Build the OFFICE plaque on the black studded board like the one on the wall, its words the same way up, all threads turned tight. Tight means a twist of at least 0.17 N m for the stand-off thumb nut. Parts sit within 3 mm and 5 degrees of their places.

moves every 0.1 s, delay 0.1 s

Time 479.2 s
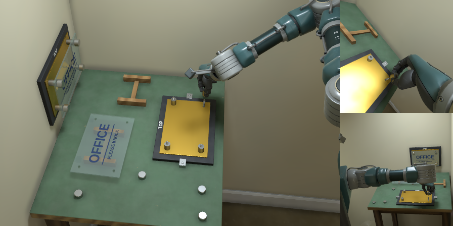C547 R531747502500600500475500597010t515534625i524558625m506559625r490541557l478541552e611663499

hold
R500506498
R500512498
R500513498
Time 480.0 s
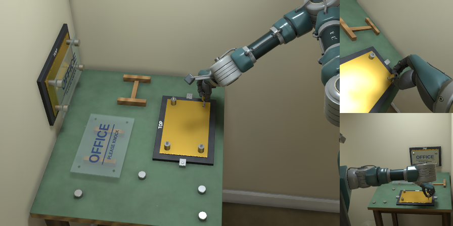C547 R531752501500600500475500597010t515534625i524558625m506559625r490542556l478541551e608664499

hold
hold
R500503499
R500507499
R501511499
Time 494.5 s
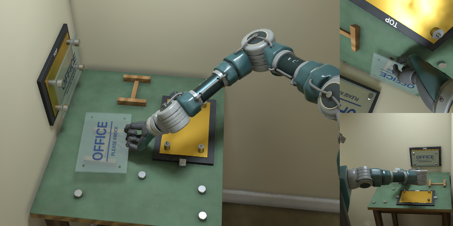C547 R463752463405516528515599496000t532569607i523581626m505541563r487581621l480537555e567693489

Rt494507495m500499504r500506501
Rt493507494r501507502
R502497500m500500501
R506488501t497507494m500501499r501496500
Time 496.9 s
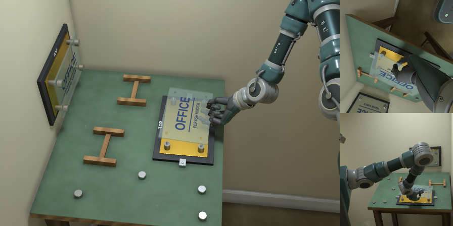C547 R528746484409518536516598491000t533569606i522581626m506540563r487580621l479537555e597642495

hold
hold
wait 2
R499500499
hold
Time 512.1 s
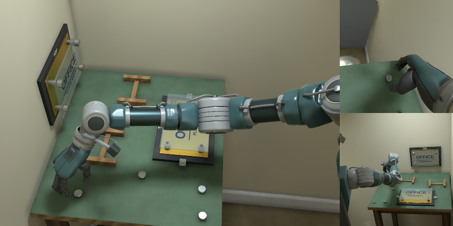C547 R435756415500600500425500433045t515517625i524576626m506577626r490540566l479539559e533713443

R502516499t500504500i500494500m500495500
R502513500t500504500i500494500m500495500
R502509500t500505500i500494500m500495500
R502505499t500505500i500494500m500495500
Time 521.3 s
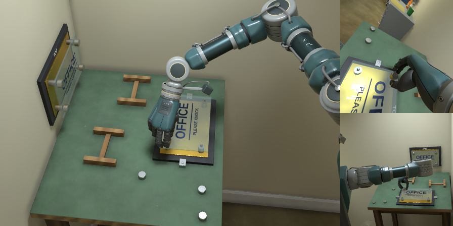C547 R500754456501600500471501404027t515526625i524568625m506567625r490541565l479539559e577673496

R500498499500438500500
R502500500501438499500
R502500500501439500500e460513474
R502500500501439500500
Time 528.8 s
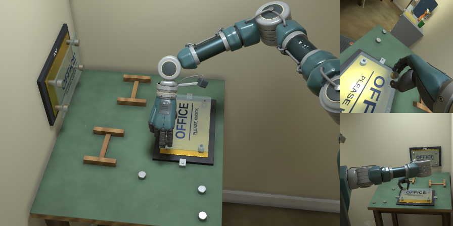C547 R500754457500600500495500400027t514525625i524566625m505568625r490541561l478540555e575674496

R502499500500442500500i500499500
R502499500500442500500i500501500
R504500500501442500500
R503499500501443500500m500498499
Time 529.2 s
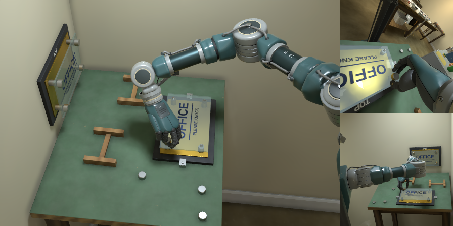C547 R500754457500600499569499427026t514525625i524565625m506567625r490541561l478540555e559683488

R502499500501443500500i500501500e475504481
R502500500501446500500m500501500r500500502l500500502
R501499500501464500500t501501500r500499503
R502500499
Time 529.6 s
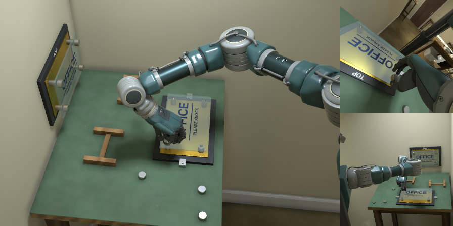C547 R500754457500600500600500495026t514525625i524566625m506566625r490541562l478540556e549685481

Rr500500502l500500501
R502500499t500501499
Rt500503499i499499500m500498500r500500503l501499503
R500499496i499496500m500496500r500500502
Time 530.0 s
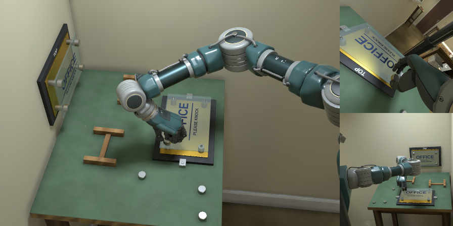C547 R500754458500600500600500500027t515525625i524567625m506566625r490540564l478540557e548685480

R499498494501501500500t500501500
R499498494500502500500i500496500m500496500
R500499497500503500500i500496500m500496500
R501499499500504500500i500501500m500496500
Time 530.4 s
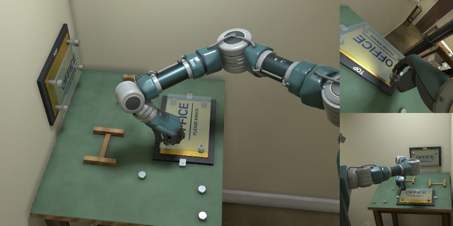C547 R500754456501600500600499499022t515526624i524563625m506562625r490540566l479539560e547685479

R501499499500507500500t500503500i500499500m500499500
R501500499500525501500t501510498i499497499m500497498r500500498l500500499
R501500500500544501500t501513496i499494498m500495497r500500497l501500497
R502500500500555500500t500507499i499496499m500497499
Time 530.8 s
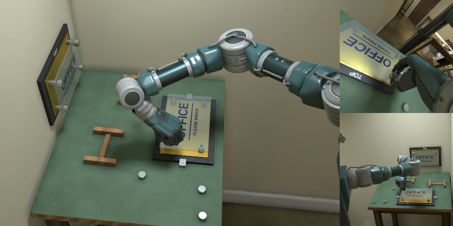C547 R500754456500600501597500475019t515528624i524563625m506561625r490540565l479539559e548686480

R502499500500557500500t502508498i499495499m500497499r500500497l501500497e523493519
R502499500500557500500t503510498m500496499r500500497l500500497
R501499500500557500500t503512497i499494498m500495498
R502499499500557500500t503513496m499494497r500500497l500500498
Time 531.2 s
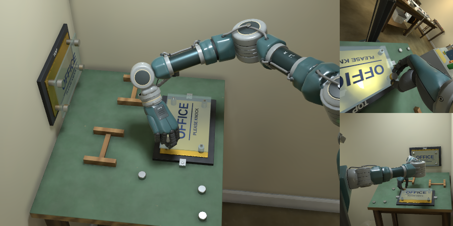C547 R500754456501600501550500414018t514528624i523562625m506561625r490540561l479539555e558683487

R502499499500558501500t504515496i499493498m499493497l500501498
R502499500499558501500t504516495r500501497
R503499500499556501500i499492498l500501498
R503500500499548500500t504515496i499492497r500501498
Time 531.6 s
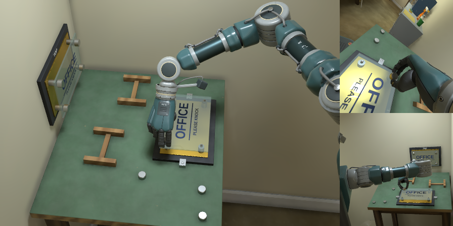C547 R500754456501600500472500404017t514529624i523562625m506561625r490541558l479540553e574675496

R503500499500540500500
R503500499501535500500
R503499499501532500500i498491497r500501499l500501499
R504500499500528500500e510494503
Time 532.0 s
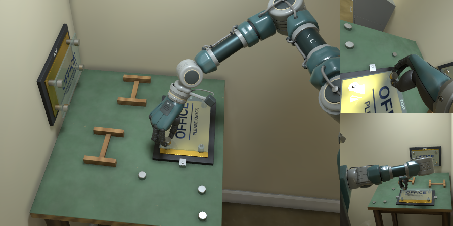C547 R500754456502600500425501434017t514530624i524563625m506561625r490541557l478540552e583667498

R504500500500526500500
R504499500500525500500t503513496r499501499l500501500
R505500500500525500500
R504500499501527500500
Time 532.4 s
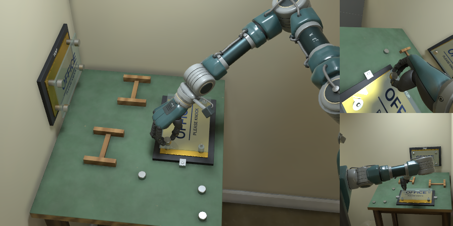C547 R500754456501600499406501465017t515530624i523564625m506561625r490542556l478542551e586665498

R503499499501530500500
R502499499501531500500i499488496
R501499499501535501500
R501499499501544500500
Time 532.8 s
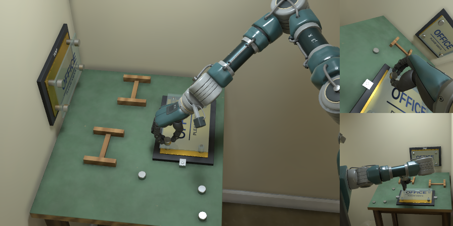C547 R500754456501600499400501506017t516530624i524564625m506561625r490543556l478542551e585666498

R500498498501552500500
R500498498500556500500
R500498498501549501500
R501498498501529500500
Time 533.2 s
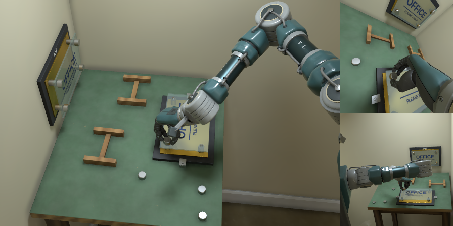C547 R500754456500600498429501570017t515529624i524562625m506560624r490543556l478542551e575675496

Rt503515496i498492497m500495498
hold
hold
hold
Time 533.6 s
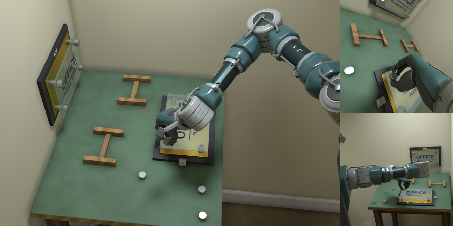C547 R500754456500600499441500581017t515529624i524562625m506560625r490543556l478542551e570679493

hold
R500498499
hold
R500498498
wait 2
R500498498500498501500t502509498i499494499m500497499
R500498497500492500500t500502500i500499500m500499500
R500499498500474500500t500499500i500501500m500501500
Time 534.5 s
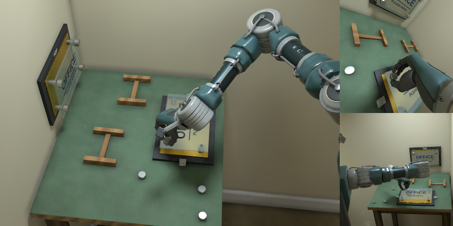C547 R500754456500600500440500580018t514529624i524562625m506560625r490543556l478542551e570679493

R500499498500455500500t500499500i500502500m500501500
R502499498500444500500t501498500i500503500m500502500
R503500499499444500500i500502500
R503500500499453500500m500501499
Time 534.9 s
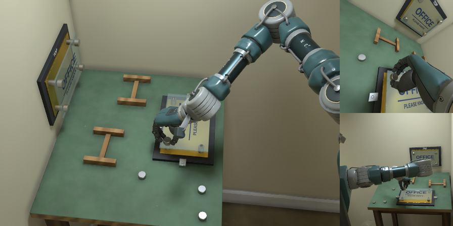C547 R499754455501600500408501539022t514526624i524564625m505563626r490543556l478542551e579671497

R501499500499464501500t500501500
R501499499500470501500
R501500499500472500500
R502500500500473500500
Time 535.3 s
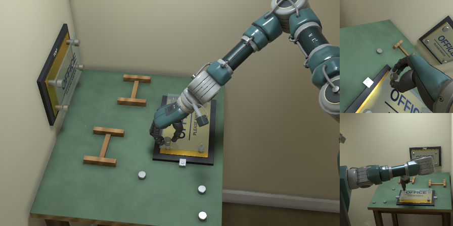C547 R500754455501600499401501484023t515526624i524565625m505564625r490543556l478542551e585665498

R501499500500474500500
R501499499500474501500
R501500498500474501500i500501500m500503500r500499502l500499501
R501500498500472500500r500498503
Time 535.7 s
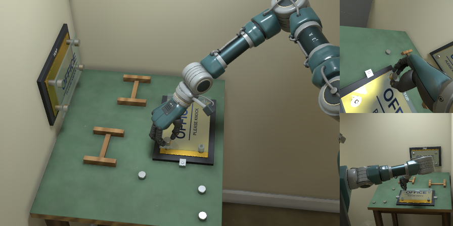C547 R500754456501600500414501449023t515527624i524565625m505564625r490543556l478542551e585665498

R501499498500468500500i500501500r501497503l500500503
R501498497500464500500i500501500r500499505l501499504
R501498497500459500500m501501500l501499503
R501499497500452500500r500500503l501497504
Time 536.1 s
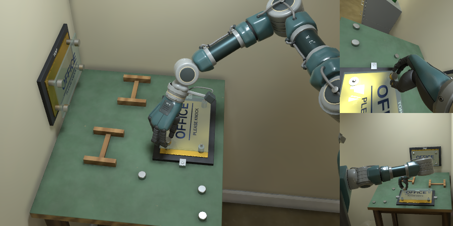C547 R500754456501600500443501418025t515527624i524566625m505567625r490540560l478541554e581669498

R501499498499446500500r500500502l501498503
R501499499500442500500r500500502e461526482
R502500499500442500500r500500502l500500502
R501499499501442500500r500500502
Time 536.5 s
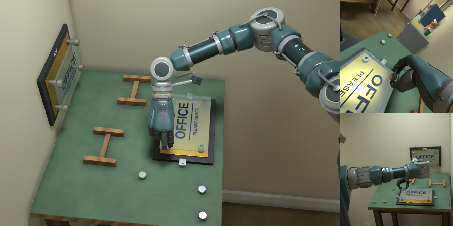C547 R500754455501600500512499401026t515526624i524566625m506568625r490540563l479539558e569679493

R502500500501442500500
R502500500501442500500
R502500500501442500500e471507478
R502500500502442500500i500501500
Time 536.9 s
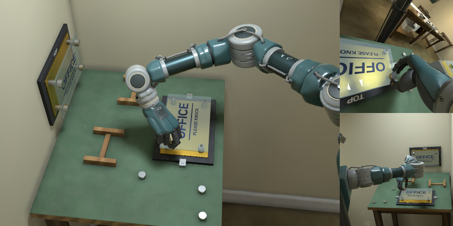C547 R499754455500600499580499440026t515526624i524566625m506568625r490540565l478539559e554686484

R501499500502450500500
R501499500502471500500
R501499501501490500500
Rr500500501
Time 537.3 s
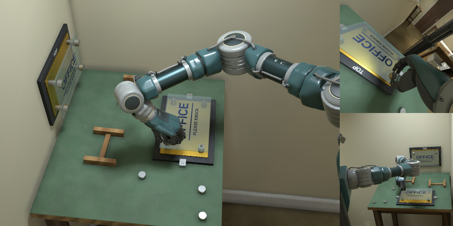C547 R499753456501600500600499501026t515526624i524567625m506568625r490540565l478539559e547687479

R501500500
Rt500504500i500497500m500497500
R501500499501502501500t500505500m500496500
R501500499500503501500i500496500
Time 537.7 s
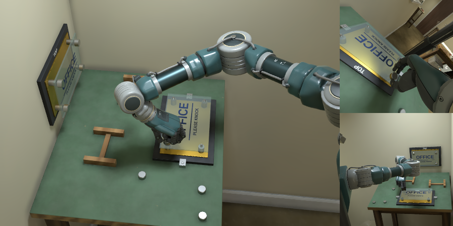C547 R499754456501600500600499502025t515527624i524567625m506567625r490540566l478539559e547687479

R502500499500504500500t500499500i500496501m500496501
R502500499500504500500i500501501m500496501
R502499499500504500500t501503499i499500500m499500500
R501499499500511500500t501511497i499497498m500499498r500501499l501501499
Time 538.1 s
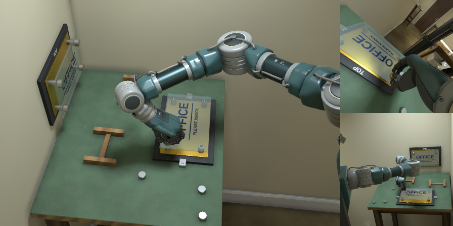C547 R499754456500600501600500497021t514527625i524564626m506563626r490540566l478539559e548687479

R501500500500530500500t502516496i499494498m500497497r500500497l501501497
R502500500500548500500t501511498i499496499e515497512
R502499500500556500500t502511498i499494499r500500497
R502499499500557500500t503513497i499494498m500496499r500500497l500500498
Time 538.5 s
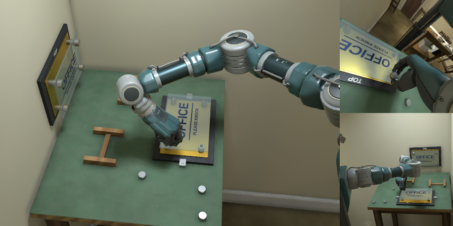C547 R499754456501600501592500461018t513530624i524564625m506563624r490540564l479540557e551687482

R502499499500557500500t504515496i499493498m500495499l500500498
R502499498500558501500t504517495i499493498m499494498r500500497l500501498
R502499498500558501500r500500497l500501498
R502499498500558500500t505518495l500501498
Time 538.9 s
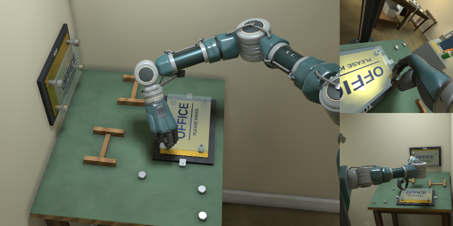C547 R499754456501600501536501407018t513530624i524563625m506562625r490540561l479540554e563682490

R502500498499558500500r500501497l500501498
R502500498499554501500
R502499498499545501500
R502500498500538500500
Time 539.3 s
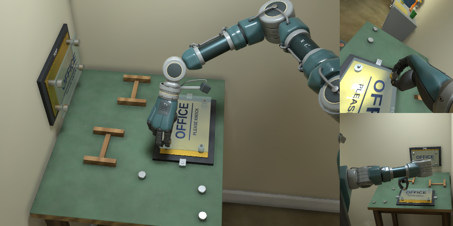C547 R500754456502600500458501409017t513531624i524563625m505562624r490541557l478541552e578672497

R502500498500534500500i498492498r500501499l500500499
R502500498500531501500
R502500499500528501500e508493502
R503500499500525500500i499491497r499502499
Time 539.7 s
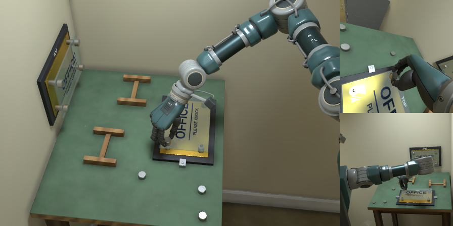C547 R500754456502600499420501440017t514531624i524564626m505562624r490542556l478542551e584665498

R503500499500525500500
R503500499500526500500
R502500499500528500500
R501499499500530500500t505515495i498490497
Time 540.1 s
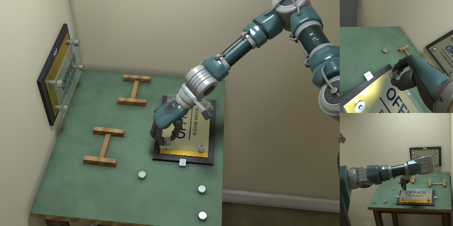C547 R500754456501600499404501472017t514532624i524565626m505563625r490543556l478542551e586664498

R500499499500532500500
R499499499501538501500
R499499498501547501500
R499499498500555500500
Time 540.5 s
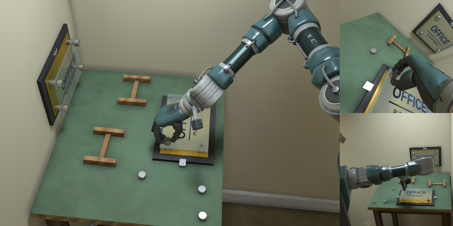C547 R500754456501600499401501517017t515531624i524564625m505561624r490543556l478542551e583667498

R499499498500557500500
R499498499500544500500
R499498499501522500500t503518494m501497499
hold
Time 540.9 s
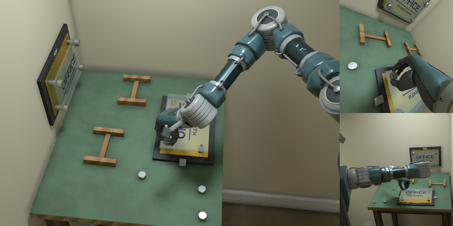C547 R500754456500600499436501577017t515530624i524563625m505561624r490543556l478542551e571679494

hold
Rt505517495i498492498
R499499499500498500500t502508498i499496499m500498499
R499499498500493500500t500499500i501500500m499500500
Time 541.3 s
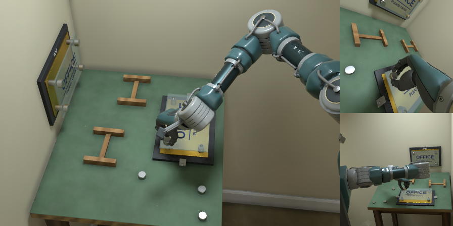C547 R500754456500600500441500581017t514530624i524563625m506562625r490543556l478542551e570680493

R499500499500474500500i500501500m500501500
R500500499499455500500t500499500i500502500m500502500
R502500499499444499500t501499500i500503500m500502500
R503499499500444500500t500499500i500503500m500503500
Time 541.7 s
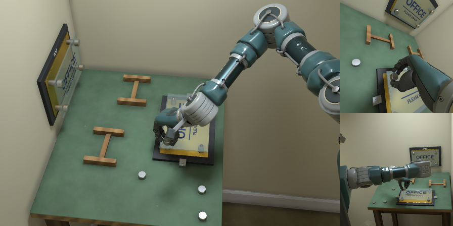C547 R499754456500600499418501557022t514527625i524564625m506563625r490543556l478542551e576674496

R502499499500453500500
R501499500499463500500
R500499499499469500500t501499500r500499502l500499501
R501499500499471501500
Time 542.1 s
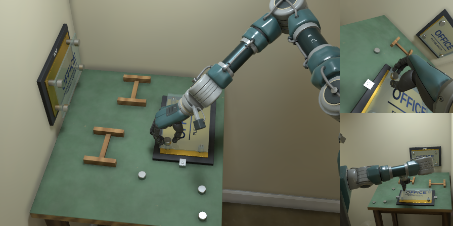C547 R500755455502600500400502494025t514526625i524567625m506566625r490543556l478542551e584665498

R501499500499473501500t501500500m500501501r500498506l501498505
R501498501500475501500r500499504
R502499501500476501500m500501500r501497504l501499503
R502500500500476500500r500498504l501500504
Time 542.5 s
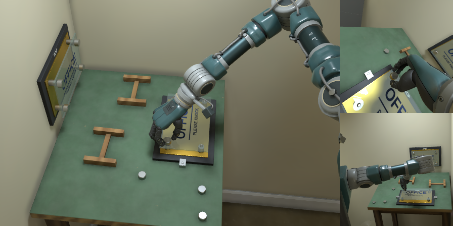C547 R500754456502600499409501458026t515526625i524567625m506567626r490541561l478539555e585663498

R502500500500474500500
R502500499500469500500r500500502l500500503
R502499498500465500500r500501501
R502499498500460500500r500501501
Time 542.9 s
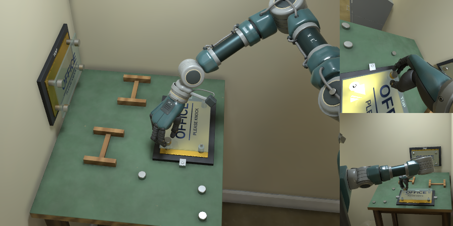C547 R500755457502600500431501428027t515526625i524569626m506567625r490539565l479539559e583666498

R502498499500453500500i499498500
R502499499500446501500
R502499499500442500500e462530483
R502500500500442500500m501499500
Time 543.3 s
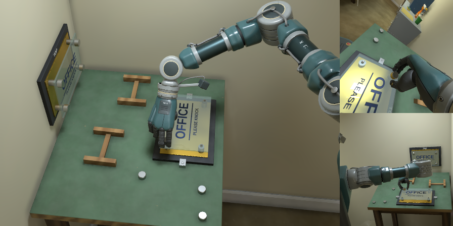C547 R500754457501600500488500401027t515526625i523568626m506568625r490540565l478539559e574676495

R502499500500442500500
R503500500501442499500
R502499500501442500500i500501500
R502499500501442500500e472507479
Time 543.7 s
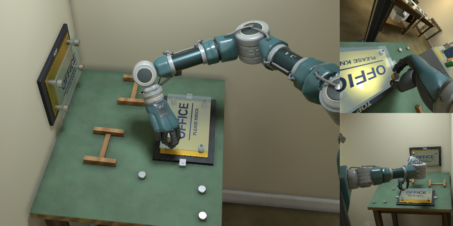C547 R500754457500600500564499423026t515526625i523567626m507568625r490540565l478539559e559686487

R502499500501442500500
R502499500501449500500
R502500500501469500500m499500500
R502500500501488500500
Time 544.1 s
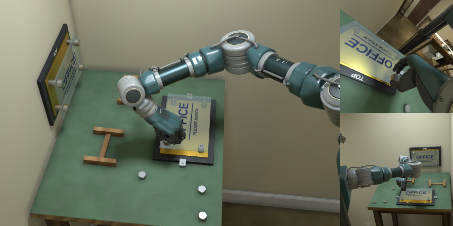C547 R500754457500600499600500490027t515526625i523568626m507567625r490540565l478539559e549688480

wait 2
Rt500502499
hold
R502500500t499502499
R503500500
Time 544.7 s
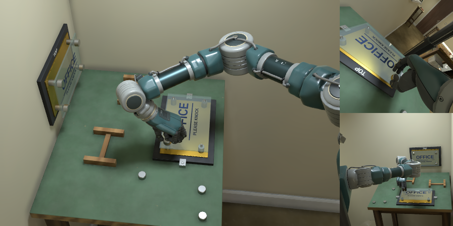C547 R500754457500600500600500501027t515526624i523568626m506567625r490540565l478539559e549688480

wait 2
Rt500503500
Rt500501500i500498500m500499500r500500501
R500499497i500494500m500495500
R499499494500501500500t501500500
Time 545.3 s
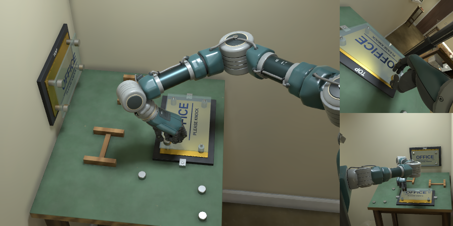C547 R501754458500600500600500501027t515524624i523567626m506567625r490540566l478539559e549688480

R499499494500502500500i500494500m500495500
R500499496500503500500i500494500m500495500
R501499498500504501500i500494500m500495500
R501499499500505501500t500502500i500497499m500499500
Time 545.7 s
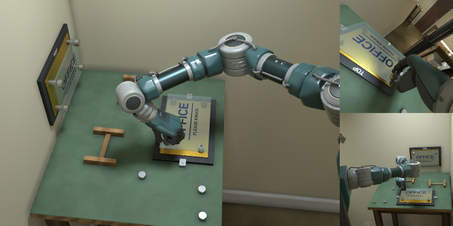C547 R500754456501600500600499498021t515525624i524560626m506561626r490540566l478539559e548688479

R500499499500518500500t500507499i499496498m500498498r500500499
R500500499500538500500t501514497i499493497m500495497r500500497l501500497
R500500499500553500500t501518495i498490496m500492496e517494514
R501499499500557500500t501516495r500500497
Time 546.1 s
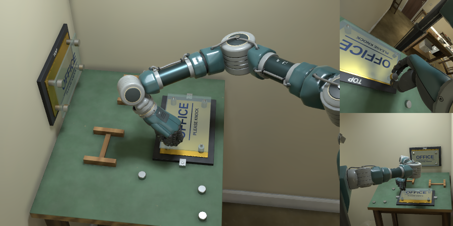C547 R500754456501600501593500462018t515527624i524560626m506561625r490540564l479539558e550689481

R501498499500557500500t502516495i498489496m500490496r500500497l501501498
R501498499500557501500t502516496r500500497l501501498
R501498499500557501500t503516496r500500497l500500498
R501498500500557501500r500500497l500500498
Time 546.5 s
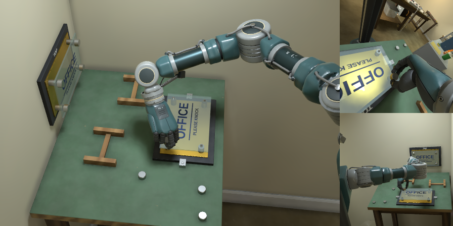C547 R500755455501600501537500407017t514528624i525559625m507560625r490540561l479540555e561684489

R501499500500557501500
R501499501500557501500i497490497r500501497l500501498
R502499501500551500500
R502499501500542500500
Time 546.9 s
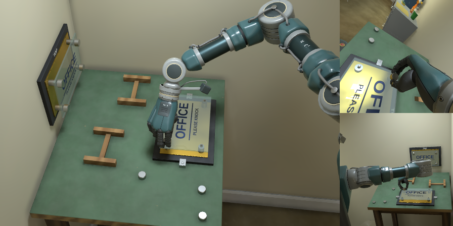C547 R500755455502600500459500409017t515528624i524559626m507560625r490540558l479540553e577673496

R502500501500536500500r500501499l500501499
R503500501501532501500
R504499501501528501500
R504500502501525500500t503515496i498488496r499501499
